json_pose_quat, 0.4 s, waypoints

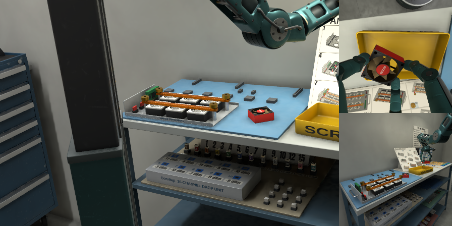R 543 157 1006, -2 9 -100, -26 96 9, 55, tips 0 -58 152, 21 12 158, -21 12 158. Base. Camera -17 -997 1444, 5 94 -35, 99 -10 -11
{"arm": {"position": [0.543, 0.157, 1.006], "rotation": [0.006, 0.134, -0.990, -0.046], "gripper": 0.055, "thumb": [0.000, -0.058, 0.152], "index": [0.021, 0.012, 0.158], "middle": [-0.021, 0.012, 0.158]}, "base": [0.000, 0.000, 0.000]}

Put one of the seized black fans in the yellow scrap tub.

{"arm": {"position": [0.546, 0.174, 0.978], "rotation": [0.005, 0.131, -0.990, -0.050], "gripper": 0.041, "thumb": [0.000, -0.036, 0.150], "index": [0.014, 0.008, 0.156], "middle": [-0.014, 0.008, 0.156]}}
